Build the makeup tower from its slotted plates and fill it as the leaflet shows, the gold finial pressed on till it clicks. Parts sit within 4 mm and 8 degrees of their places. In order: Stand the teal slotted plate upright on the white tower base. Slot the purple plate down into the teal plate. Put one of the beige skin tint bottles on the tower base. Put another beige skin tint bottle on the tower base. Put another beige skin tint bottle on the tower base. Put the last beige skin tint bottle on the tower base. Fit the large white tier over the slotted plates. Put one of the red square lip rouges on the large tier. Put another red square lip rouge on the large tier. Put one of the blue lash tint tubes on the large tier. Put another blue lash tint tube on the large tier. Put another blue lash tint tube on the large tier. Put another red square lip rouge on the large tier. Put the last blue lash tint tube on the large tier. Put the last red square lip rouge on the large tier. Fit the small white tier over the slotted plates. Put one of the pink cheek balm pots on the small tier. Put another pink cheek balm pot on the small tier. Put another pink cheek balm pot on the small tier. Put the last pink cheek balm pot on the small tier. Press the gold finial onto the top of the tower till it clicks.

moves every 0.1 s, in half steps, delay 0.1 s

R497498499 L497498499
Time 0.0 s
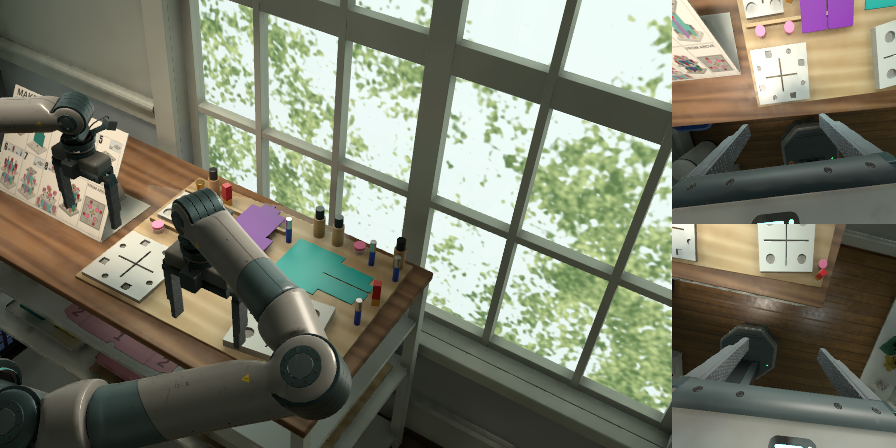C539 R449760495500600500587500451128e495706425 L371777593500600500587500451128e286720588

B502498500
B506492500
B512482500
B519473500
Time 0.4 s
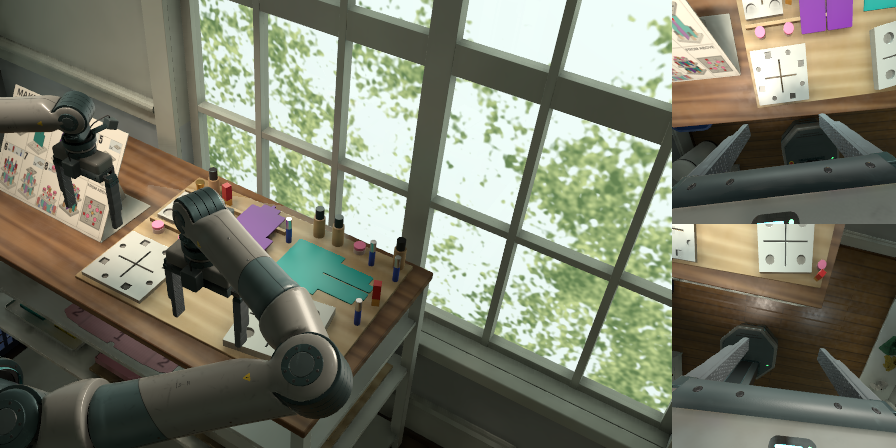C539 R450760495500600500587500451128e497706425 L372777593500600500587500451128e288720588

B525465499
B530458499
B534452499
R500498496 B537447500
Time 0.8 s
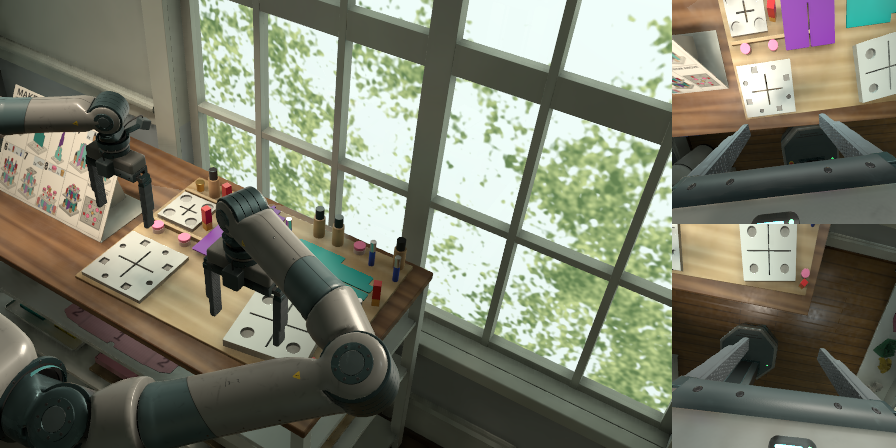C539 R470760497500600500587500450128e513707426 L391778595500600500587500451128e304720590

B540444499
B541442499
L501498497 B541442499
B540443500
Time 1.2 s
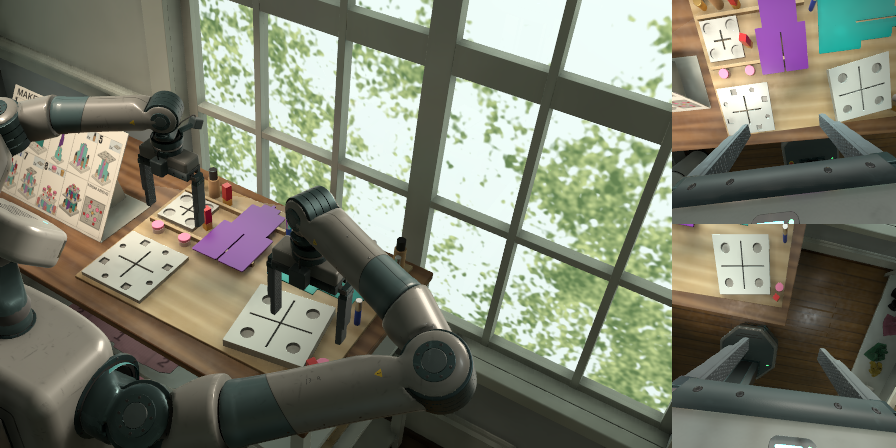C539 R498760499500600500587500450128e540707429 L420777598500600500587500450128e332720592

B539446500
B537449499
B533454499
B528461499
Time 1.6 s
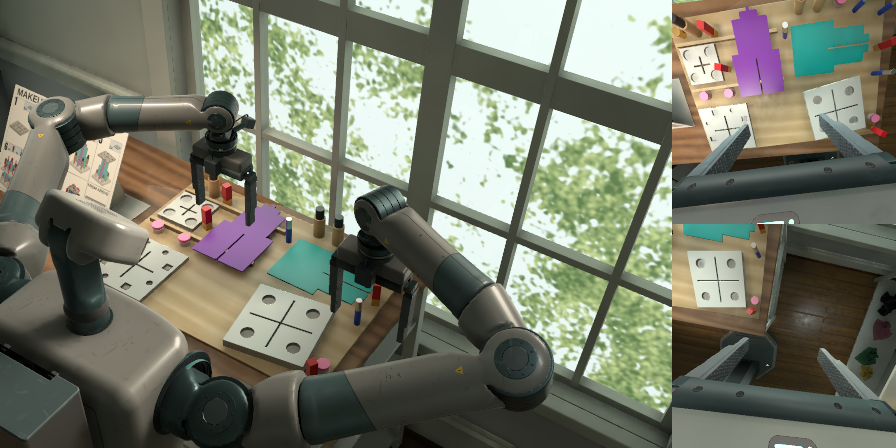C539 R525760501500600500587500450128e568707431 L448777600500600500587500450128e360720595

B522469500
B516477500
B510485500
hold
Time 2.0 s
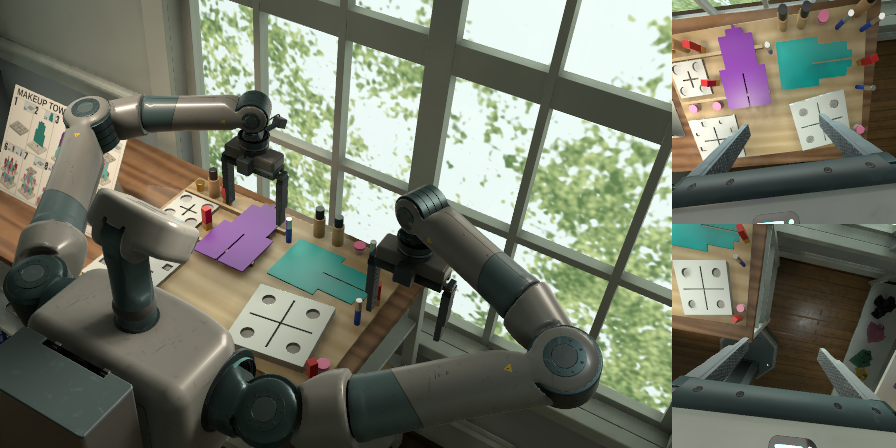C539 R540760503500600500587500450128e585706433 L462777601500600500587500450128e376720597

hold
hold
hold
hold
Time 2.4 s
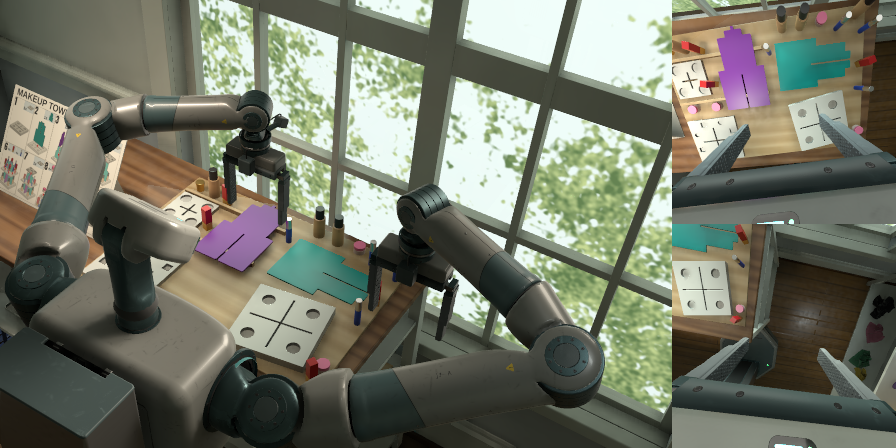C539 R540760503500600500587500450128e586706433 L462777601500600500587500450128e378720597

hold
hold
hold
hold
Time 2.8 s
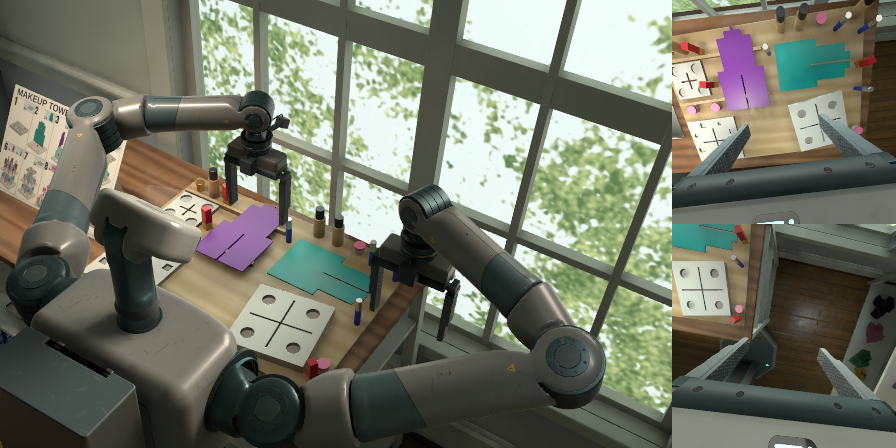C539 R541760503500600500587500450128e586707433 L463777601500600500587500450128e379720597

hold
L499500496
L503502491496500498500
L508506483493500497500
L511510473490500495500e506506501
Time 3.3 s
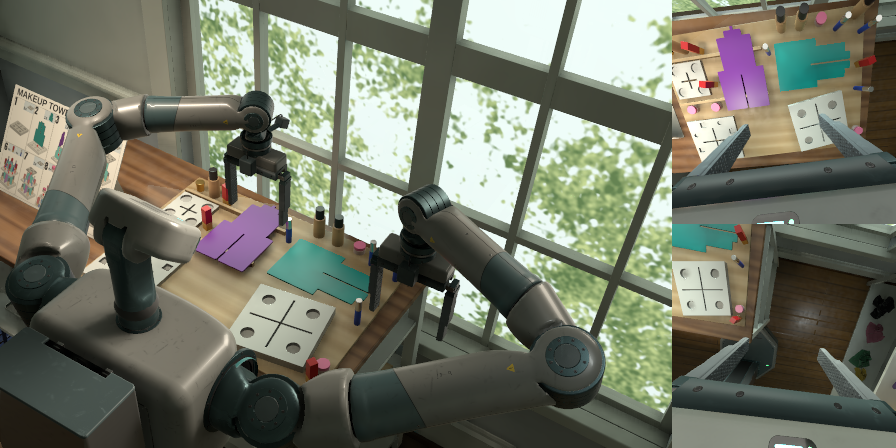C539 R541760503500600500587500450128e586707433 L463778601500600500587500450128e379720597

L516514463484500494500e506506501
L522516450480498491500e506506501
L528516441475498488500e504514502
L533518430470496486500e504516502
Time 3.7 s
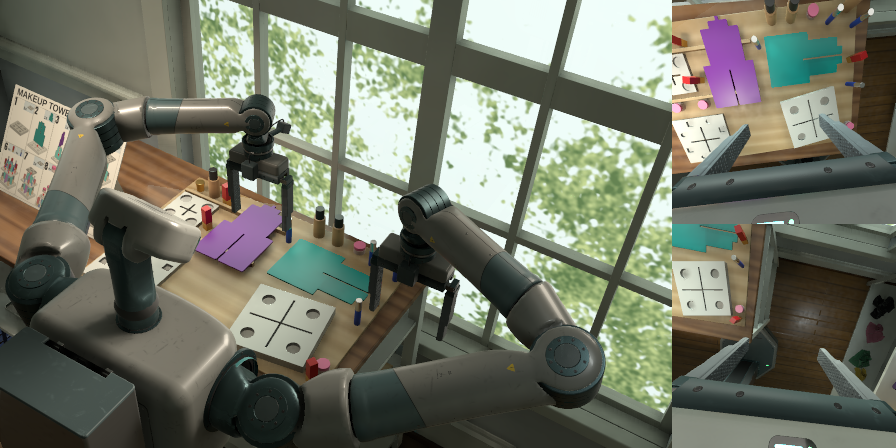C539 R541760503500600500587500450128e586706433 L466780596503600492587494451128e379721597

L539516420466496484500e507520503
L542514411461492485500e504518502
L546510403456490483500e507522503
L550504398453486483500e507524503
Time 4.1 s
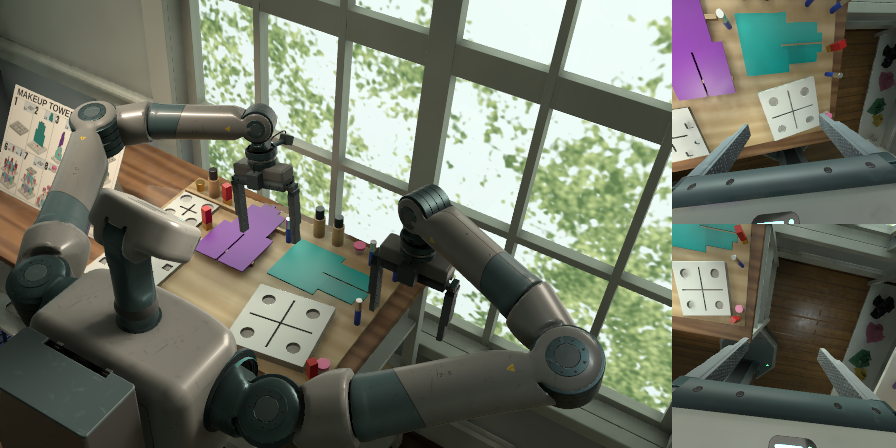C539 R541760503500600500587500450128e586706433 L472783585511596475587479455128e379723597

L555496395449484483500e507526503
L560488394446480483500e507528503
L563480395441476483500e507530503
L569470400437470484500e507532503
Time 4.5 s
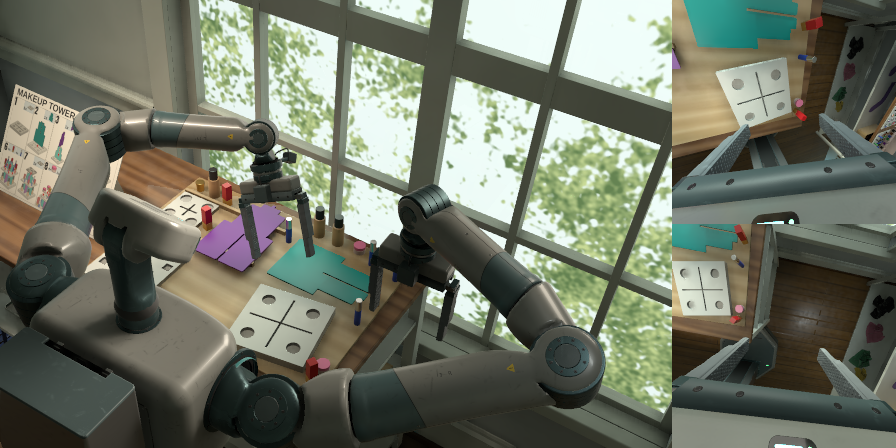C539 R541760503500600500587500450128e586707433 L481783568522585452587461470128e381726598

L572462410434466486500e504532502
L577456421431460490500e508530502
L580452436429456494500e508534502
L585450454427450498500e508538502
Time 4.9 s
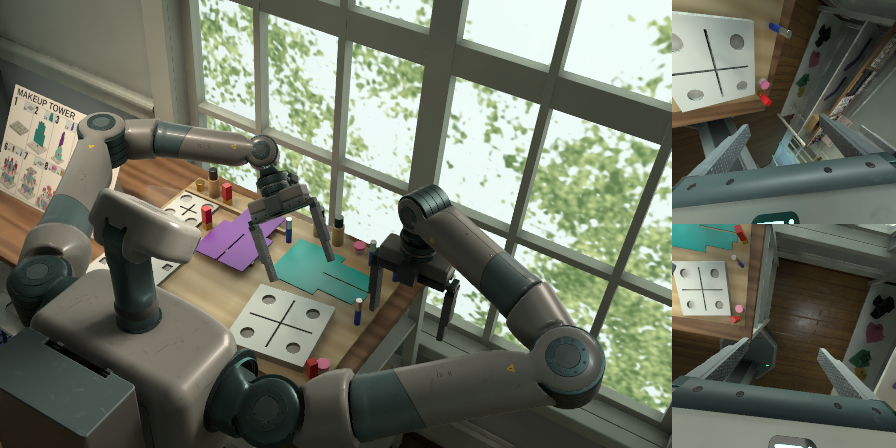C539 R541760503500600500587500450128e586707433 L492778553538562432586449501128e381730598

Re501496502 L589454475426446503500e506540501
L589464497424440509500e507542503
Re499500503 L589476519425436513500e506542501
L588494540425432520500e504546499
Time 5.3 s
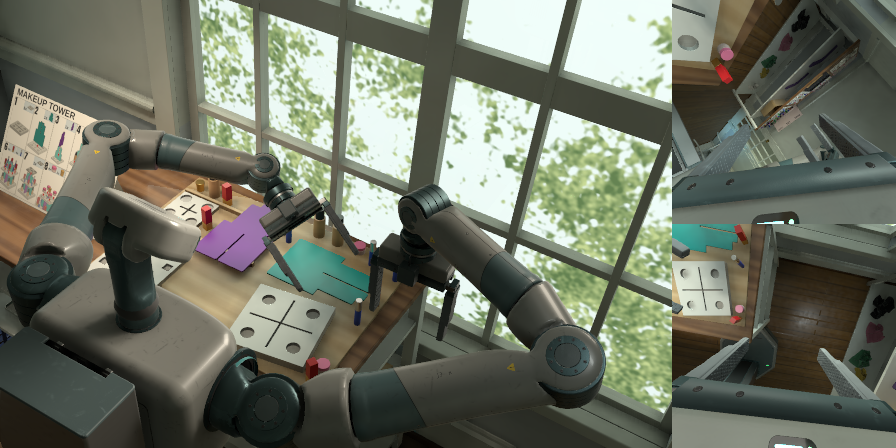C539 R541760503500600500587500450128e586706433 L506771548558534426580459544128e383735598

L588510557425430528500e509544499
L589522571424428533500e513540498
L591524577426426536500e522538497
L591512574429428537500e529526498
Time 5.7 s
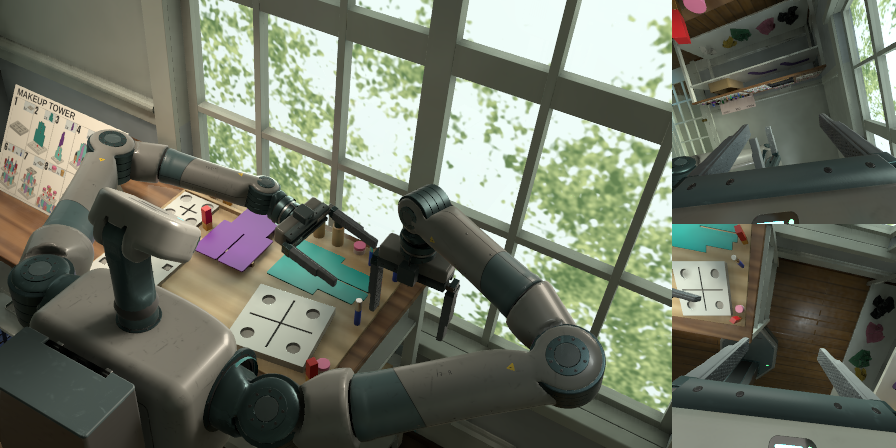C539 R541760503500600500587500450128e586706432 L521771555580515442559495580128e384741598

L590496565432432535500
L585480554434436531500
L577474545436438530500
L565476537435442528500
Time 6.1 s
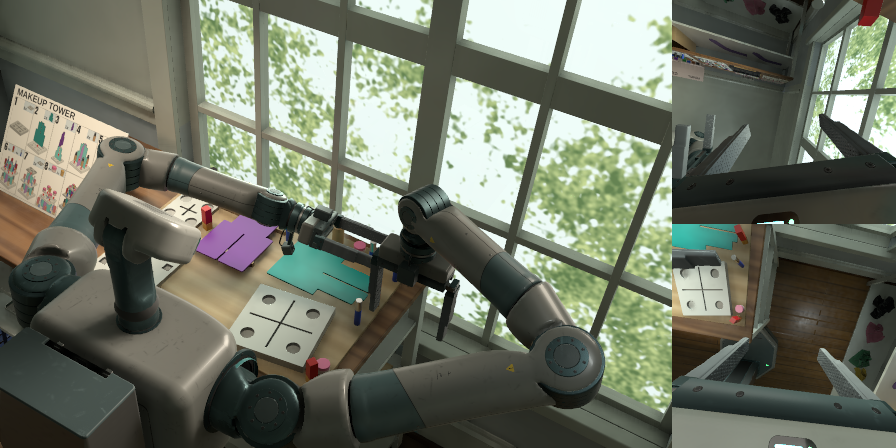C539 R541760503500600500587500450128e586706432 L535772566594516470523538590128e389745598

L550482529433444529500
L538490521434446531500
L524498515437446532500
L511508510438448533500e550510489
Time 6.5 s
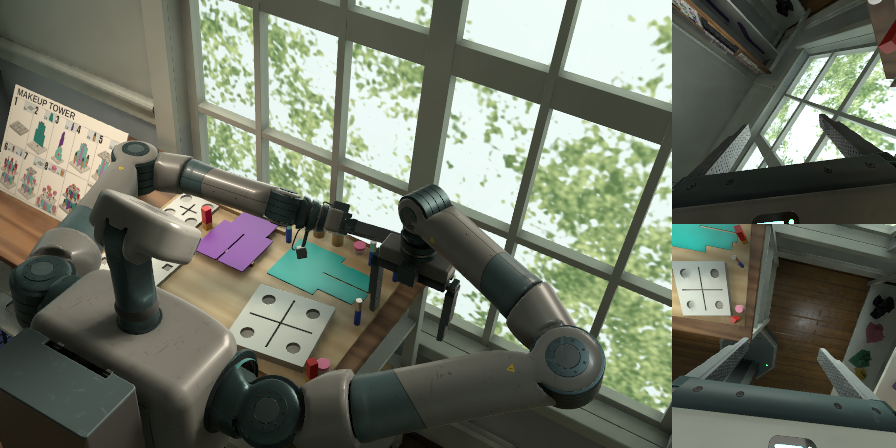C539 R541760503500600500587500450128e586706432 L545770572597525492488569572128e397746597

L497520509439448535500
L480534518440446539500
L464548533440442544500
L445558550441436548500
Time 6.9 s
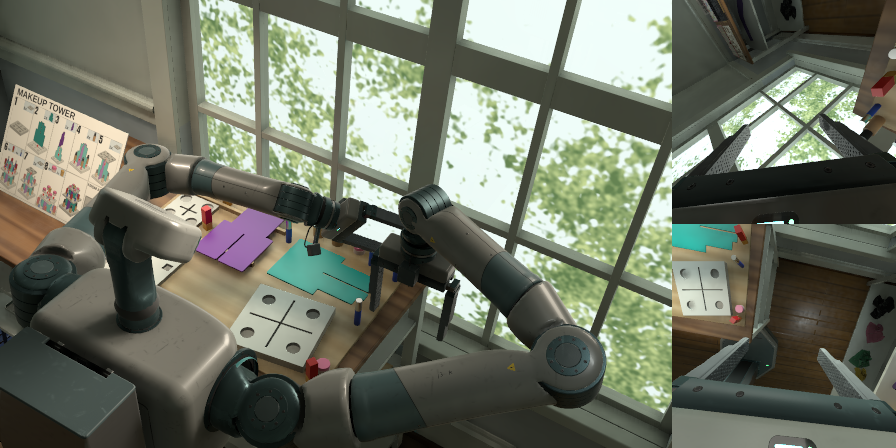C539 R541760503500600500587500450128e586706433 L546772573590543508457582537128e405746595

L424562564443432552500
L409560566447432554500
Re499502503 L398550564451434553500e511450498
Re499502503 L393538553455436551500e509446499
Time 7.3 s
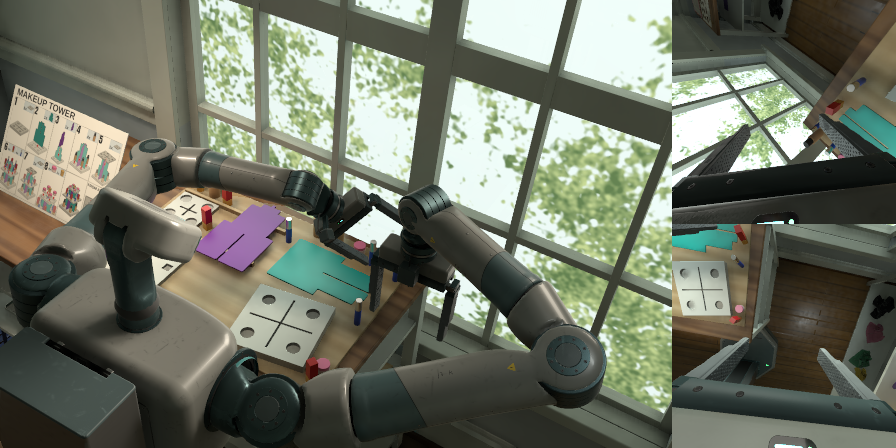C539 R541760503500600500587500450128e586706433 L537782582570570518431572491128e408742595

L393524541460440548500e508446497
L397514529465444545500e505452497
L399504518467448541500e507452496
L406496509470452539500
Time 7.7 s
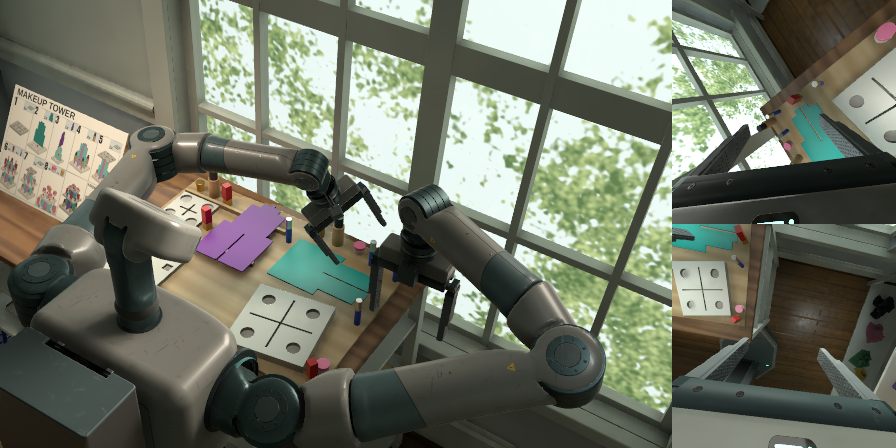C539 R541760503500600500587500450128e586706432 L520788590542589518425545452128e409733594

L412488505472456535500
L420482497476460532500
L429478494478466529500e508468495
L437478491481470526500
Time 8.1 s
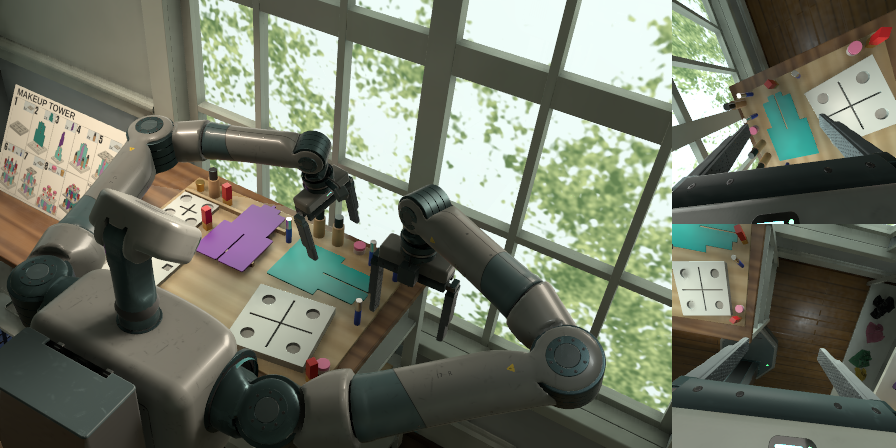C539 R541760503500600500587500450128e586706432 L506787591520597511434521428128e409727594

L447478492485476521500
L454480492489480519500
L464484492491484515500
L472486494493488512500
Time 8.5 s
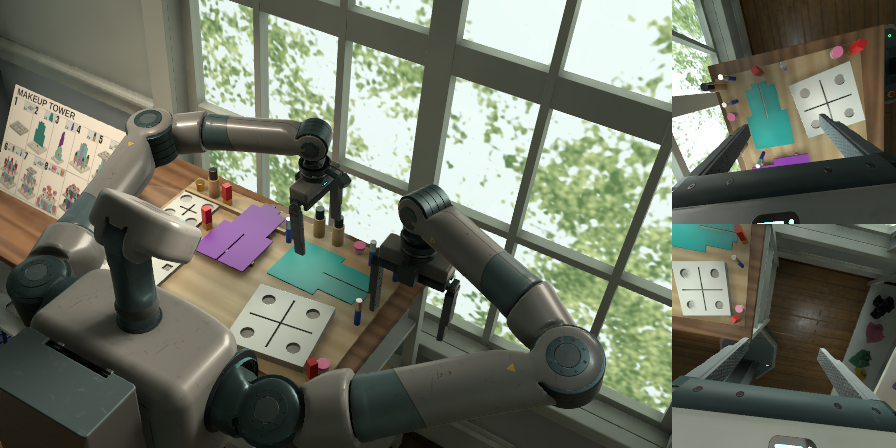C539 R541760503500600500587500450128e586706432 L498784590506600503444506418128e409723593

L480488494495492508500
hold
L492496498498498501500
hold
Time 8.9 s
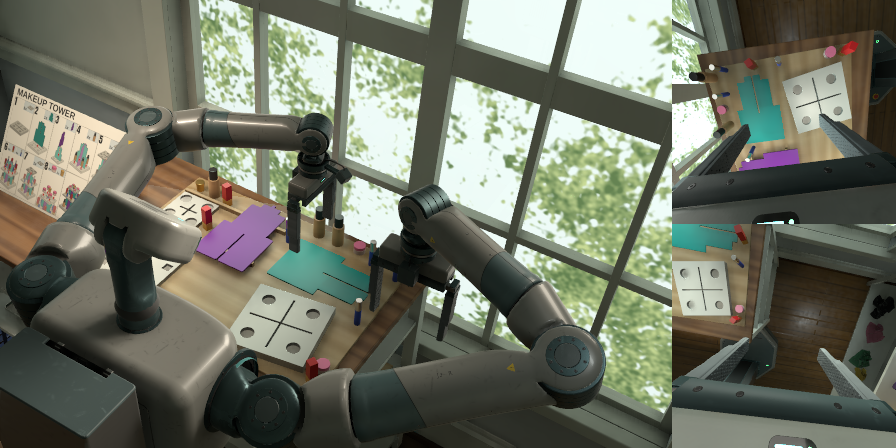C539 R541760503500600500587500450128e586706432 L494782589500600500448500415128e409722593

hold
L497498499
hold
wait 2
L496496498
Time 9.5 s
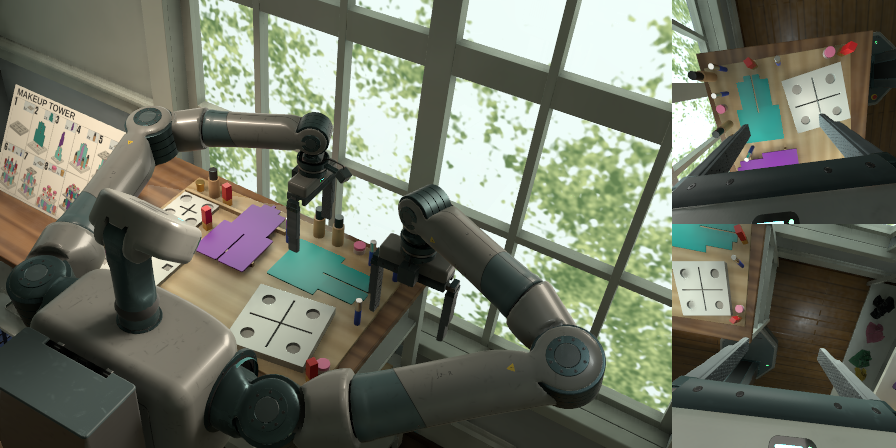C539 R541760503500600500587500450128e586706432 L494782589500600500449500414128e409722593

hold
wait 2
L505516508
L516534521
L531562537e534536494
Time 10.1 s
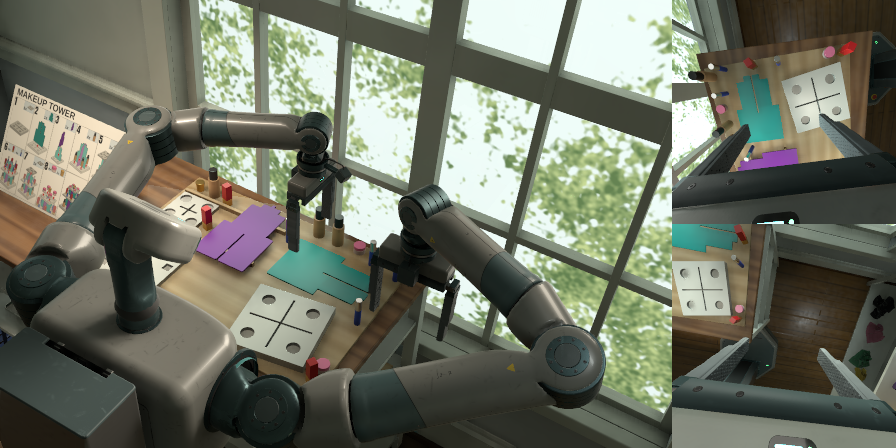C539 R541760503500600500587500450128e586706432 L494782590500600500449500414128e409722593

L543582548e548544490
L552598557
L557604561
L554606560
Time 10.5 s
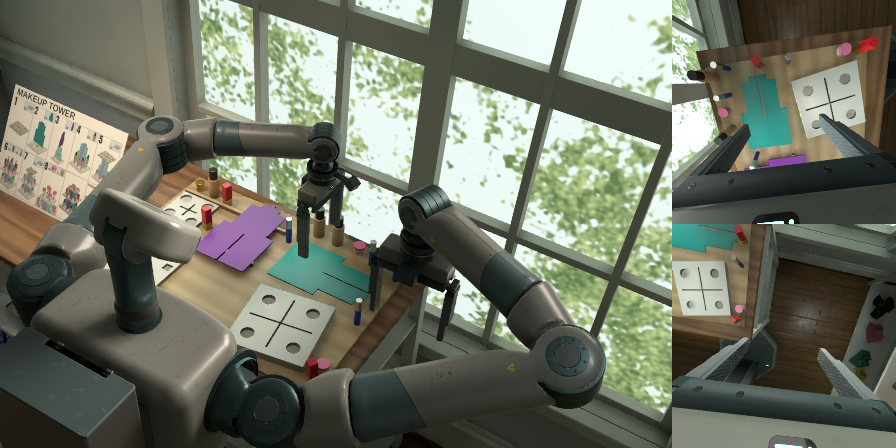C539 R541760503500600500587500450128e586706432 L500793596500600499448499414128e415728592

L549606557
L538604544
L528602532
L515594519e534554483
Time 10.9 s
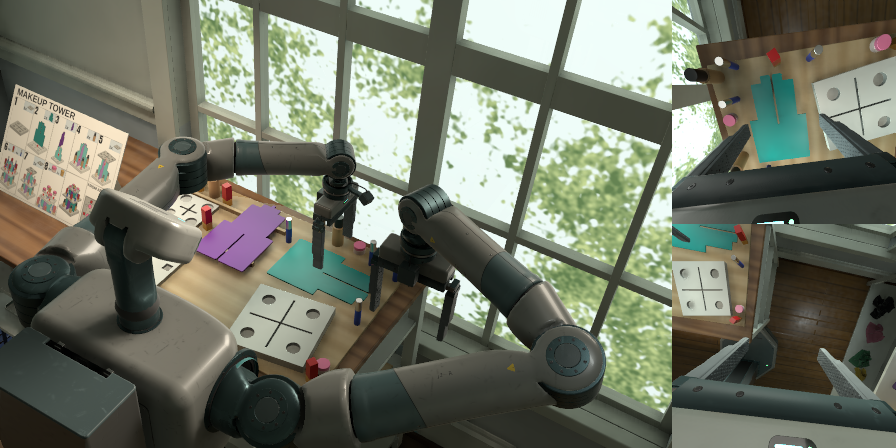C539 R541760503500600500587500450128e586706432 L509810605499600499448499414128e425739588

L507586510e522550486
L502572503e517538489
L500560500
L497536499
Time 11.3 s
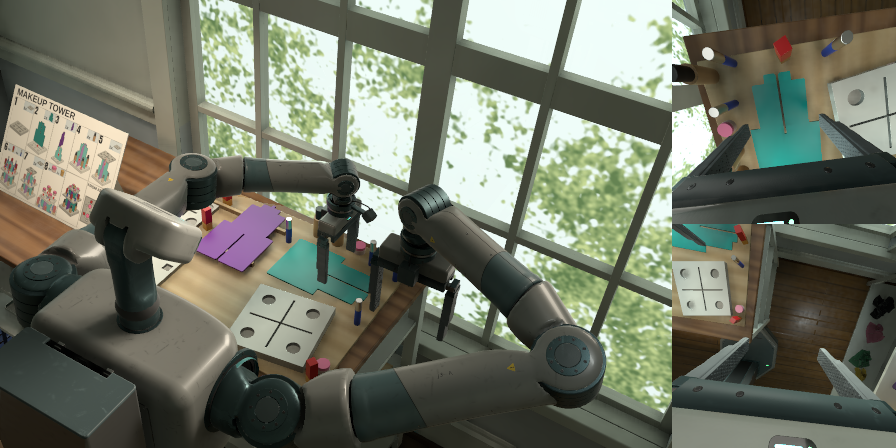C539 R541760503500600500587500450128e586706433 L511825608500600499448499414128e429747586

L497518499
hold
hold
hold
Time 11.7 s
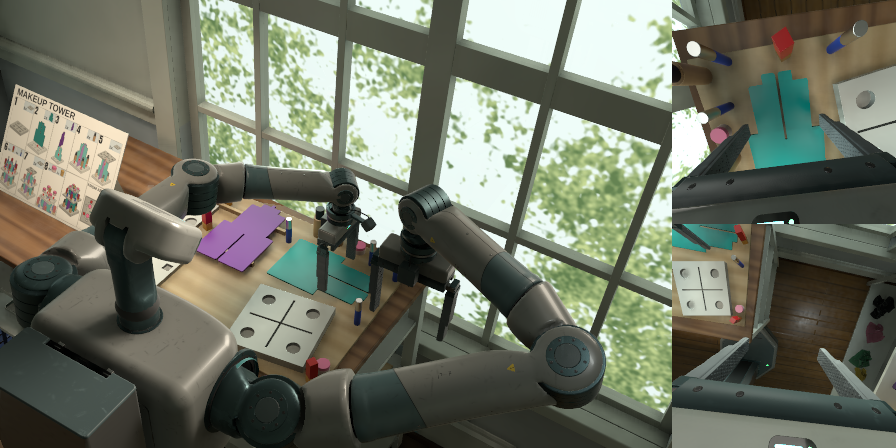C539 R541760503500600500587500450128e586706432 L511830608500600500448500414128e429749586

L497498499
L497502499
L496506501
L496510501
L496512501
L497514502
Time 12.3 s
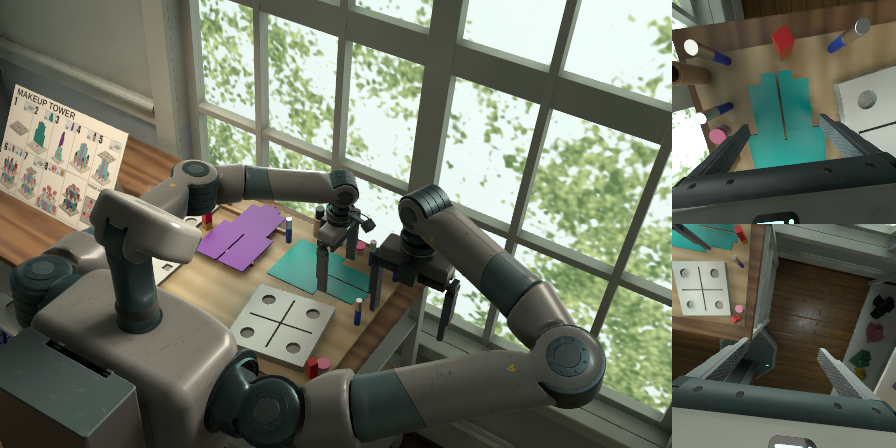C539 R541760503500600500587500450128e586706432 L511831608500600500448500414128e429750586

L498514501
L497514499
L497512499
L496510498
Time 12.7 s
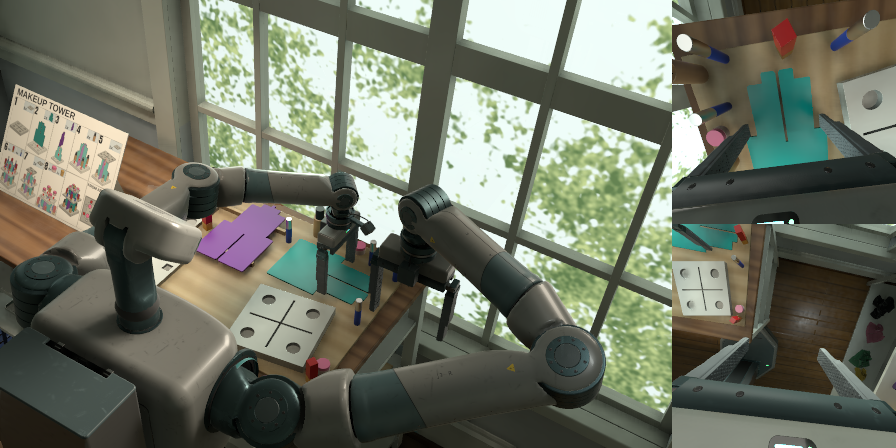C539 R541760503500600500587500450128e586706432 L511833608500600500449500414128e430751585

L497508499
L497506499
L497504499
L497504499
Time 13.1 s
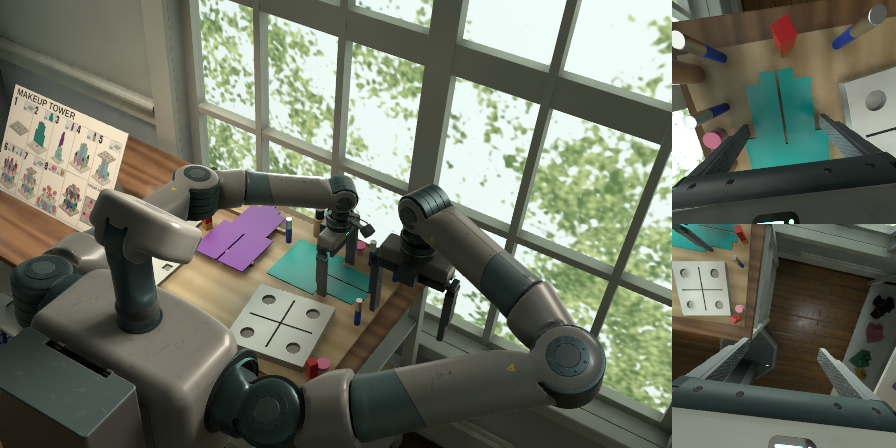C539 R541760503500600500587500450128e586706432 L511835608500600500448500414128e430752585

hold
L497502499
L497502499
hold
